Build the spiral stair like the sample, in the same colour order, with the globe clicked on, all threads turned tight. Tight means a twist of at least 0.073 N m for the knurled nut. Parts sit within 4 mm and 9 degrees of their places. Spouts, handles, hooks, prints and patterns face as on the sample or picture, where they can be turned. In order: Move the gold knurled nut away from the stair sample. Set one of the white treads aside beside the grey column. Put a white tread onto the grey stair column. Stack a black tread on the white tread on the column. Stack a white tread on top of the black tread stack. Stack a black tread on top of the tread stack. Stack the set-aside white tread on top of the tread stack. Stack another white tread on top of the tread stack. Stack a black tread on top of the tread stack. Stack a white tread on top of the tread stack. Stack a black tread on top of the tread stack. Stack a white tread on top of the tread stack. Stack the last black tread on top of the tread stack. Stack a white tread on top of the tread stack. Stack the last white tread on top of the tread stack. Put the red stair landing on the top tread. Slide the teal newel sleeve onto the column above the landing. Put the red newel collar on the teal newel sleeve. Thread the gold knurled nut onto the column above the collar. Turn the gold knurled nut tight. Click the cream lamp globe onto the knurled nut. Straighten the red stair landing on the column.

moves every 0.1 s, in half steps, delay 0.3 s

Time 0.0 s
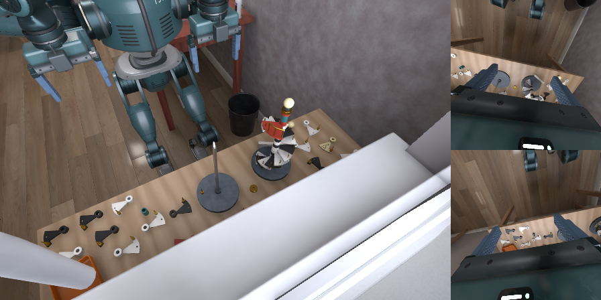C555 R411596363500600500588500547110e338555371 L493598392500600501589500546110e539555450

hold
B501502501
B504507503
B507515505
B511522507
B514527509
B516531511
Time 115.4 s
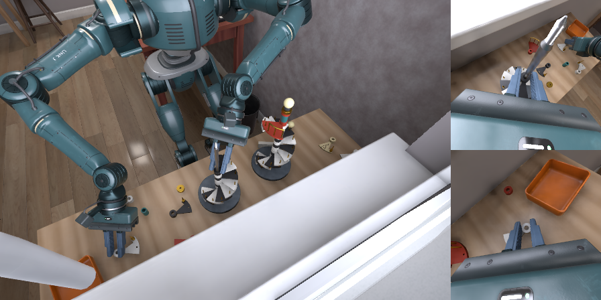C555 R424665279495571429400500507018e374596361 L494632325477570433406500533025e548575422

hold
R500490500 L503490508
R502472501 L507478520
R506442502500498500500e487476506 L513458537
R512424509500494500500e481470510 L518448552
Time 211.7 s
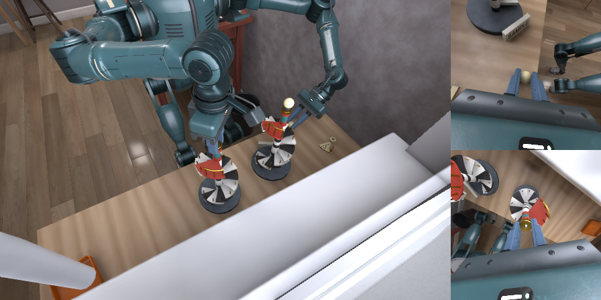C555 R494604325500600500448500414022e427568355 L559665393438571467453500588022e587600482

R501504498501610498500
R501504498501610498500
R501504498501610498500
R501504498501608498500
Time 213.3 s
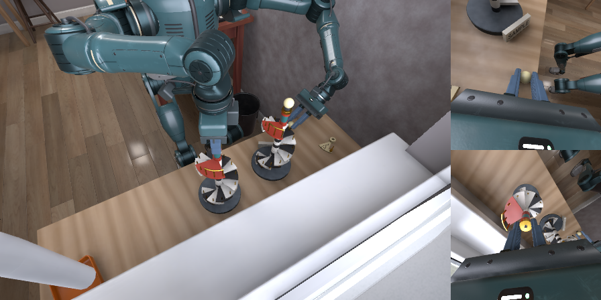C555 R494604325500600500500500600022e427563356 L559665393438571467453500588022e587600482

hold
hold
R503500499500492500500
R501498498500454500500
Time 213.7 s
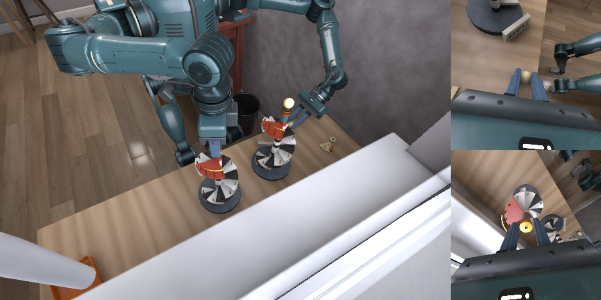C555 R494605325500600500500500600032e427563356 L559665393438571467453500588022e587600482

R500498500500414500500
R500498500498396499500
R500500500498392499500
R500500500499392502500
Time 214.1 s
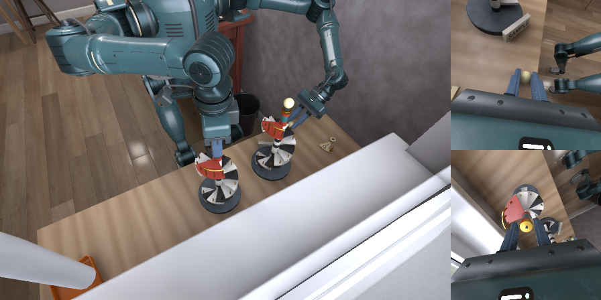C555 R494605325500600500477500597032e427564356 L559665393438571467453500588022e587600482

R500500500499390502500
R502500501500392500500
R500500500500392500500
R500500500500392500500
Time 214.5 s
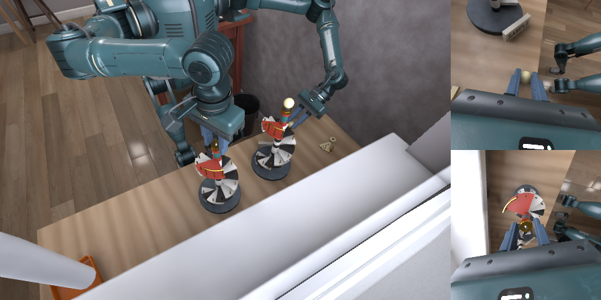C555 R494605325500600500415500552032e427565355 L559665393438571467453500588022e587600482

R500500500500390500500
R500500500497392501500
R500500500497392501500
R500500500500390500500
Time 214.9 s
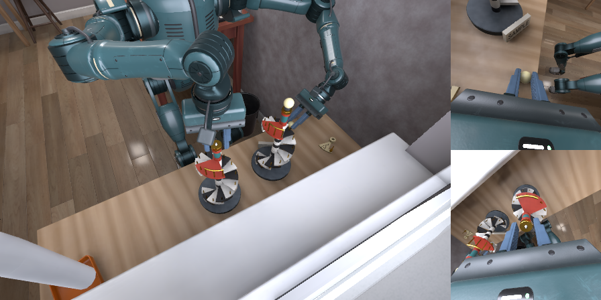C555 R494604325500600500403500475032e427567355 L559665393438571467453500588022e587600482

R500500500500392500500
R500500500500390500500
R500500500499392502500
R500500500499390502500e499500502
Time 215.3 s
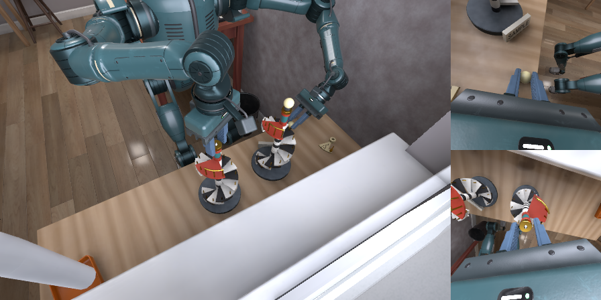C555 R494604325500600500451500413032e428568354 L559665393438571467453500588022e587600482

R500500500500390500500
R500500500500392500500
R500502500500392500500
R500500500500392500500
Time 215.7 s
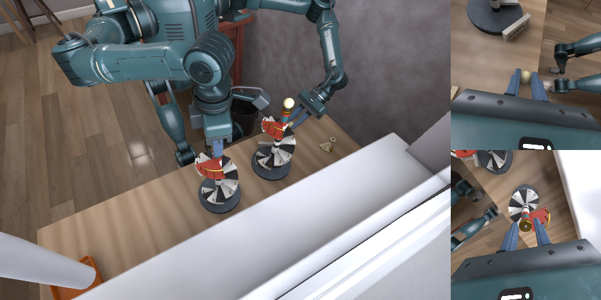C555 R494604325500600500529500404032e428569354 L559665393438571467453500588022e587600482

R500500500499390502500
R500500500499392502500
R502500501500390500500
R500500500500392500500
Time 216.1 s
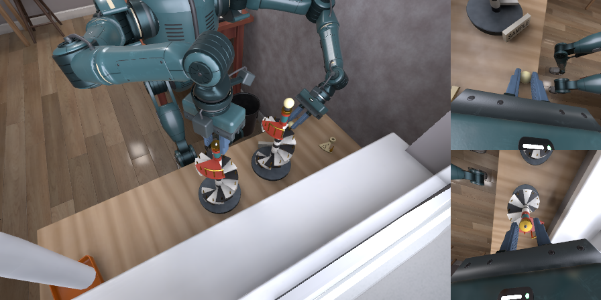C555 R494605325500600500588500453032e428570354 L559665393438571467453500588022e587600482

R500500500500390500500
R500500500500390500500
R500500500498398499500
R500500500497434501500
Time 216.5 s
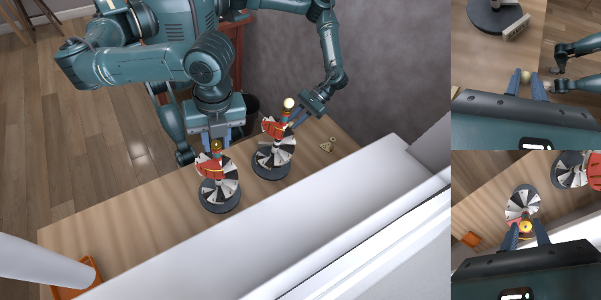C555 R494605325500600500595500531032e428571354 L559665393438571467453500588022e587600482

hold
hold
R500500500500500500468
hold
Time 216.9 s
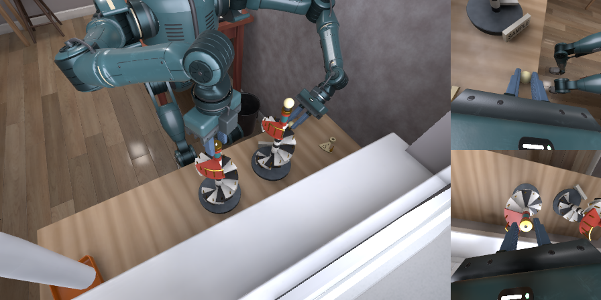C555 R494605325500600500561500579032e428572354 L559665393438571467453500588022e587600482

hold
hold
R500500500500508500500
R500502500500540500500
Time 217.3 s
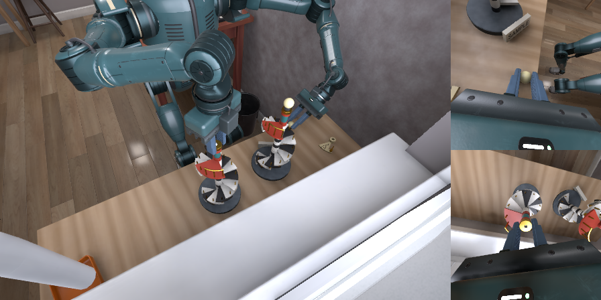C555 R494605325500600500561501579022e428572354 L559665393438571467453500588022e587600482

R500502500501574498500e497492501
R500504500501590498500
R500506500503594499500
R500506500503596499500
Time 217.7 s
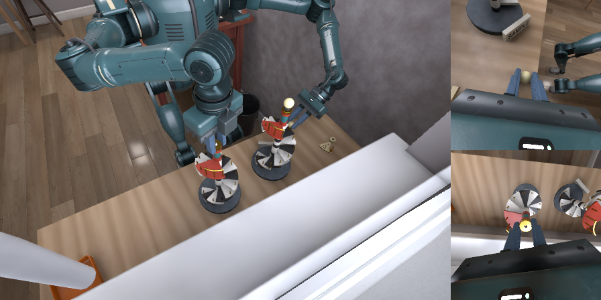C555 R494605325500600500575501566022e428572354 L559665393438571467453500588022e587600482

R500508500501594498500
R500508500501594498500
R500508500501594498500
R500508500501594498500
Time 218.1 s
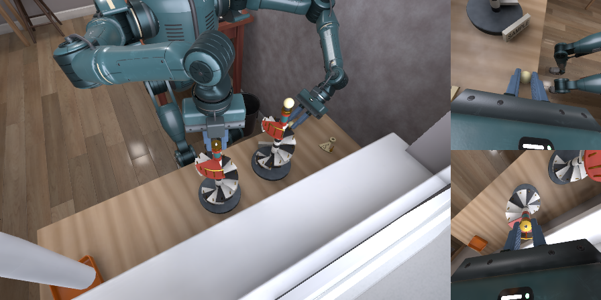C555 R494605325500600500600500502022e428570354 L559665393438571467453500588022e587600482

R502508501501596498500
R502508501501596498500
R502508501501594498500
R502508501501594498500
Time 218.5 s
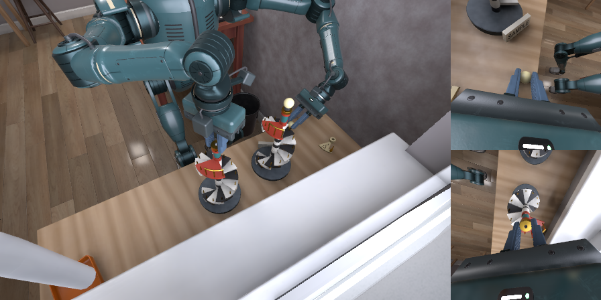C555 R494605325500600500578500437022e428570354 L559665393438571467453500588022e587600482

R502508501501594498500
R502508501501596498500
R503508499501596498500
R501508498501594498500
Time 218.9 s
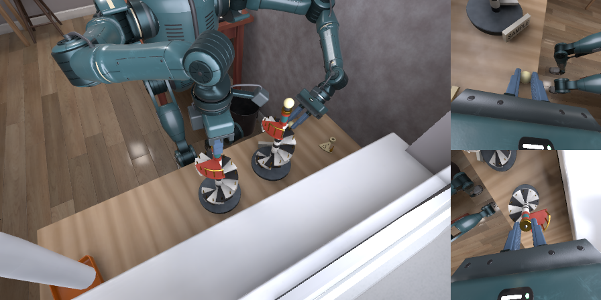C555 R494605325500600500520500402022e428569354 L559665393438571467453500588022e587600482

R501508498501594498500
R501508498501596498500e496494500
R501508498501596498500e496492500
R501508498501596498500
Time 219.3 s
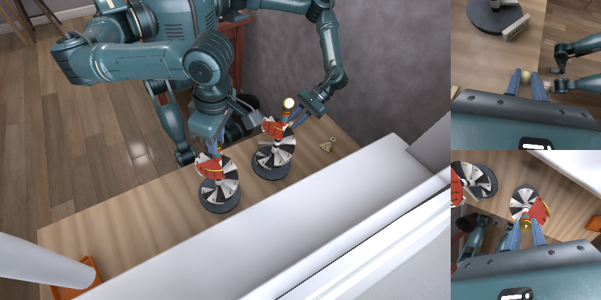C555 R494605325500600500452500412022e428569354 L559665393438571467453500588022e587600482

R501508498501596498500
R501510498501594498500
R501510498501594498500
R501510498501596498500
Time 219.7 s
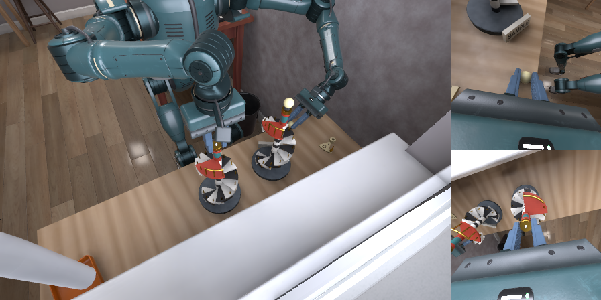C555 R494605325500600500407500464022e427567355 L559665393438571467453500588022e587600482

R501510498501596498500
R501510498501594498500
R499510497501588498500
R499510497501556498500
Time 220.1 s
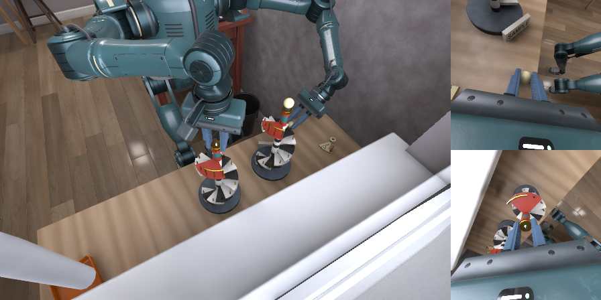C555 R494605325500600499406500533022e427566355 L559665393438571467453500588022e587600482

R499510497501522498500
hold
hold
R499510497500522500500
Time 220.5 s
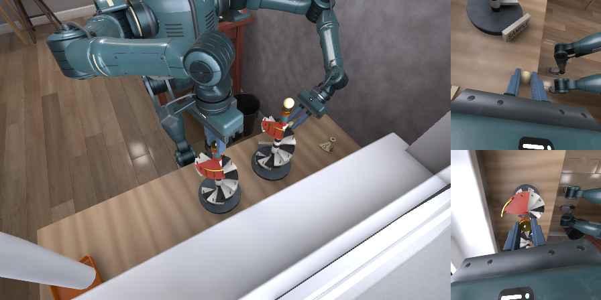C555 R494605325500600500434500575022e427566355 L559665393438571467453500588022e587600482

R499510497500544500500
R499510497500542500500
R499510497500528500500
R499510497500514500500
